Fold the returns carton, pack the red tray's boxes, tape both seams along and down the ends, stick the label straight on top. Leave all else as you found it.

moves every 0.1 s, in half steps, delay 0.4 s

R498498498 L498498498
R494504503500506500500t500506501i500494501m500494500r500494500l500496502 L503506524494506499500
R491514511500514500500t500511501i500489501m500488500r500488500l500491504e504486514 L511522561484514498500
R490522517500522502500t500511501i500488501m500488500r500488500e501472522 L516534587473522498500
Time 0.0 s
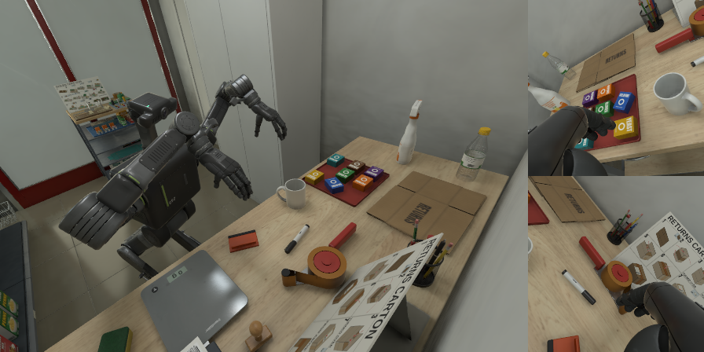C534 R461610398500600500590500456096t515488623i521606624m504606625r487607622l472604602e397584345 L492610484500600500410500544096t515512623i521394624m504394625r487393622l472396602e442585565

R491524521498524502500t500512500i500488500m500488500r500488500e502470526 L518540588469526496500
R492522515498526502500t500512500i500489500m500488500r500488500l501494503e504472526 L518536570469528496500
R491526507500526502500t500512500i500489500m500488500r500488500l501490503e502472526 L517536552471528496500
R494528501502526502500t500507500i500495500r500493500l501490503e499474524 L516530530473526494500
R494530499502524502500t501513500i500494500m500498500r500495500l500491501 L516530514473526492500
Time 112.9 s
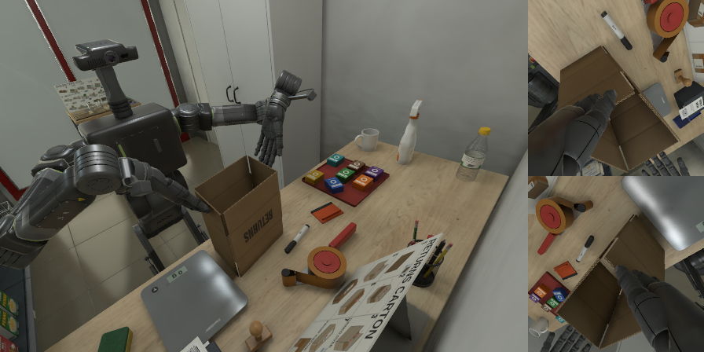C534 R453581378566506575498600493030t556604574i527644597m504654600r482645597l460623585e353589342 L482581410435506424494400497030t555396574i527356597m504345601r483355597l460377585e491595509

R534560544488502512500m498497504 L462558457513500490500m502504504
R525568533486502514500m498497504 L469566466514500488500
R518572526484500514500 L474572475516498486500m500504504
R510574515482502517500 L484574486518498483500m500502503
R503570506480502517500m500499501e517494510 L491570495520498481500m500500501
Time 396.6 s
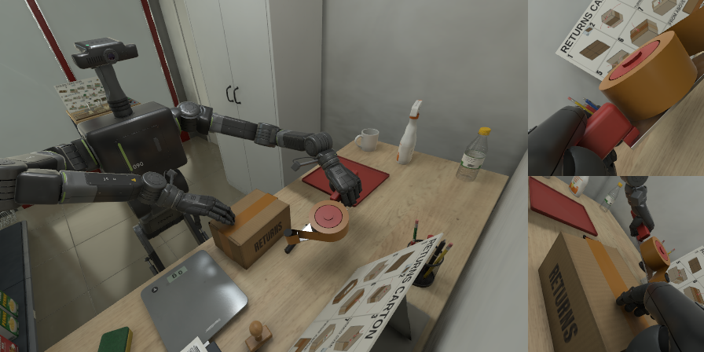C534 R443638393523597500597477501096t515488623i521606624m504606625r488607622l472604602e357556347 L550632397531592477479530593000t512442603i520464576m505465575r492472572l482472572e489611493

L504438572472518476500
L500446571472516474500
L495452567472514474500
L491460566472514474500
L486466562474514471500
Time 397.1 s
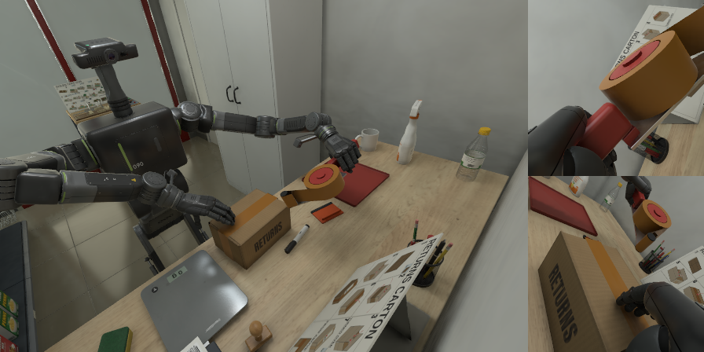C534 R443638393523597500597477501096t515488623i521606624m504606625r488607622l472604602e357556347 L554614414543576452503552585000t512442603i520464576m505465575r492472572l482472572e486611512

L482474559474514471500
L479480555474512471500
L477486552472512474500
L474492546474512473500e464560491
L471498540474512471500e464560485
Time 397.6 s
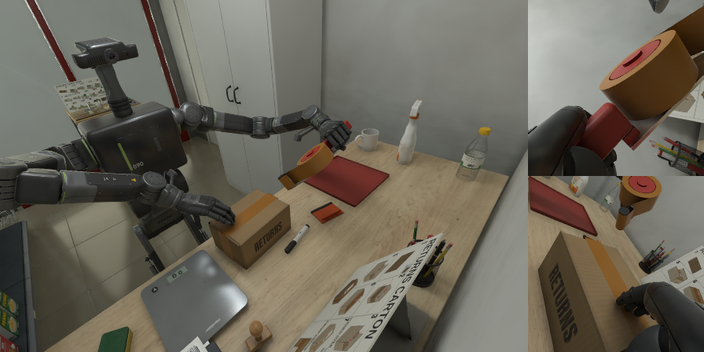C534 R443638393523597500597477501096t515488623i521606624m504606625r488607622l472604602e357556347 L553604429553551432528565571000t512442603i520464576m505465575r492472572l482472572e479619523

L466502535474512471500e465556479
R496510501 L463506527474512471500e466556470
R496514501m501497502 L461510522474512471500e469550464
R496518501 L460514514474512473500e472546459
R496520501 L457518508472514474500e474542457
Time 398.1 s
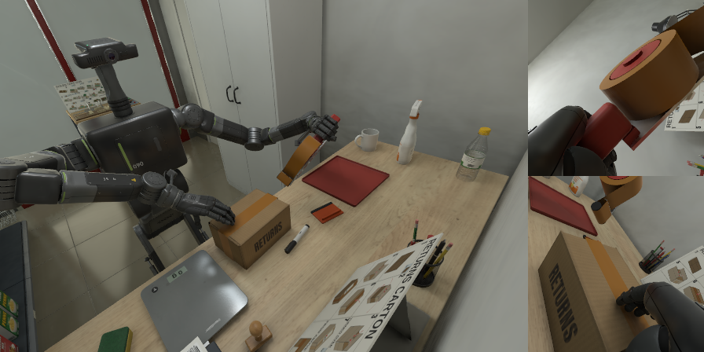C534 R443638393523597500597477501096t515488623i521606624m504606625r488607622l472604602e357556347 L547601439556520420551568553000t512442603i520464576m505465575r492472572l482472572e471633521

R496522501 L456522500472516474500e478536455
L456526492472516474500e479534448
L464522489479512479500e483526450
L478514489
Rm501495502 L493504491496504499500
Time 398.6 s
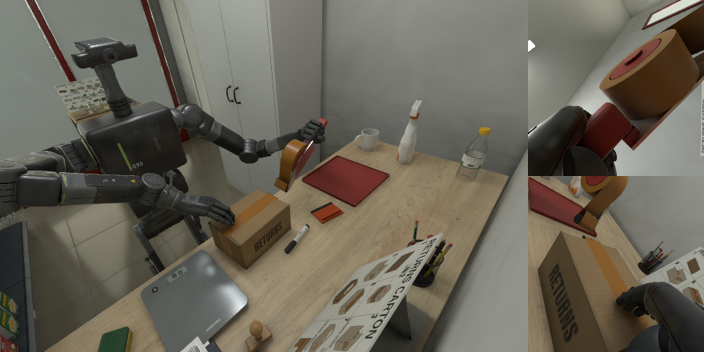C534 R443638393525597500597475501096t515488623i521606624m504608625r488607622l472604602e357558346 L537603444549488414572561533000t512442603i520464576m505465575r492472572l482472572e464644512

hold
Rm501494502
L500500498501500506500
L500498498
hold
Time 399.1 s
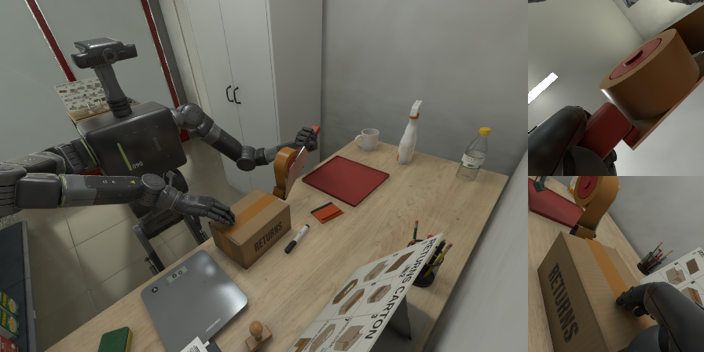C534 R443638393525597499597475501096t515488623i521606624m504608625r488607622l472604602e357558346 L532605443542474413580556522000t512442603i520464576m505465575r492472572l482472572e462647506

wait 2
Rm502494502
hold
Rm502493503
hold
Rm501493503
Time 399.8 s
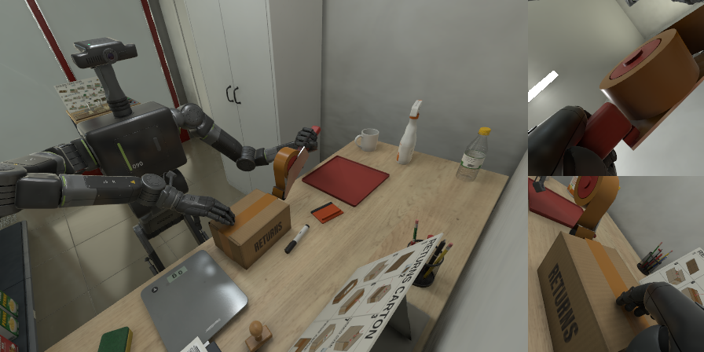C534 R443638393525597499597475501096t515488623i521606624m504607625r488607622l472604602e357558346 L532606443543475413579557523000t512442603i520464576m505465575r492472572l482472572e462647506

hold
hold
hold
Rm501492502
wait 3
L499498496
Rm501492503 L490496485497500505500
L478492475493500507500
L474494471489500510500
L479496477487500510500
L488500486
hold
hold
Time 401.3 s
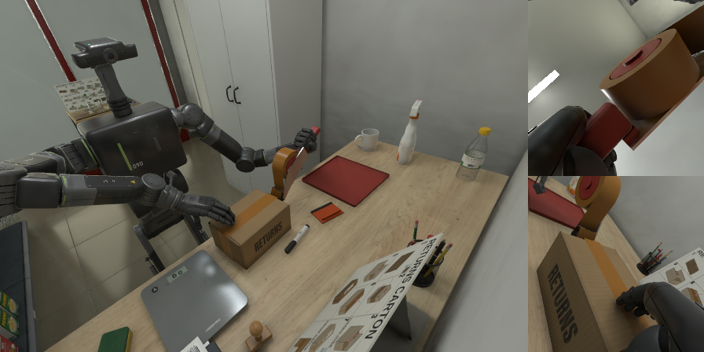C534 R443638393525597499597475501096t515488623i521606624m504607625r488607622l472604602e357558346 L530605440543474414578559521000t512442603i520464576m505465575r492472572l482472572e459650503

Rm501492502
L499498494
hold
hold
hold
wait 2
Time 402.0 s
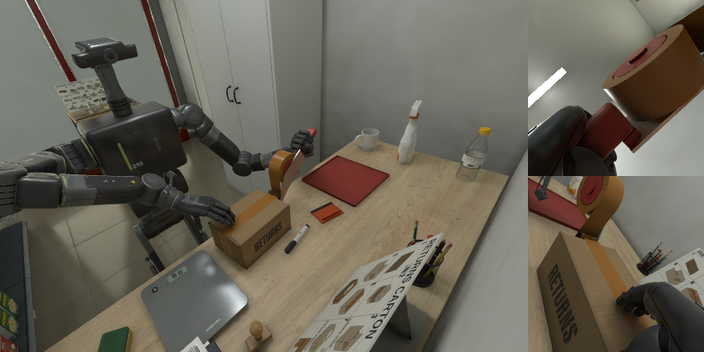C534 R443638393525597499597475501096t515488623i521606624m504606625r488607622l472604602e357558346 L528605438543471415577561519000t512442603i520464575m505465575r491472572l481472572e457651502

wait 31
L487482482
L477466467
L470454458e490508489
L470452458e492506489
L470452458e494506487
L472456459e494506485
L480468471
L490484483
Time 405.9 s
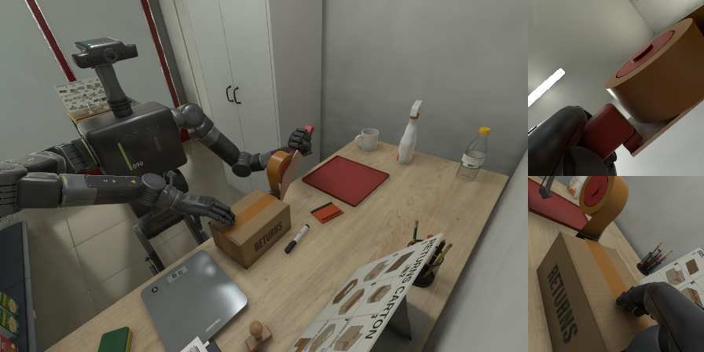C534 R443638393525597499597475501096t515488623i521606624m504606625r488607622l472604602e357558346 L524599433543471415577561519000t512442603i520464575m505465575r491471573l481472573e457652500

hold
L497496492493498509500
hold
hold
hold
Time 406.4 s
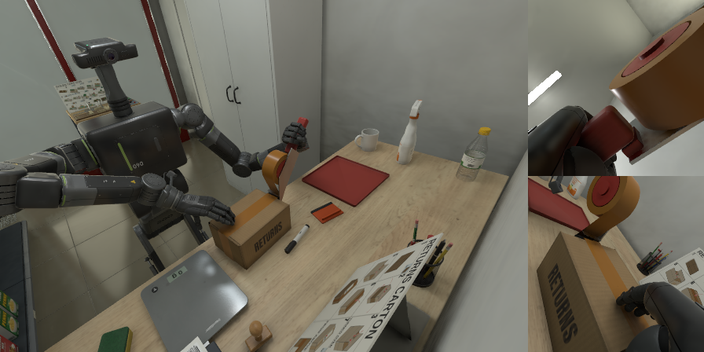C534 R443638393525597499597475501096t515488623i521606624m504606625r488607622l472604602e357558346 L520592428542472414578559519000t512442603i520465575m505465575r491471573l481471574e457651500

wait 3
L497512492
L497526490
L494538489
R496520501 L494538489
L494538489
L494534489
Rm501493502 L494522489
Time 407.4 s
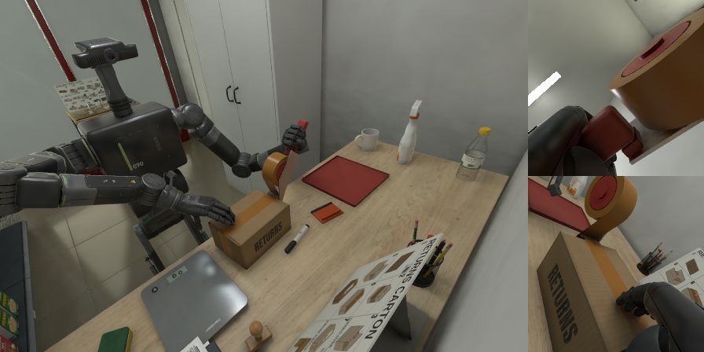C534 R443638393525597499597475501096t515488623i521606624m504606625r488607622l472604602e356558346 L520597427542472414578559519000t512442603i520465575m505465575r491471573l481471574e456652499

hold
Rm502493503
hold
Rm502494503
hold
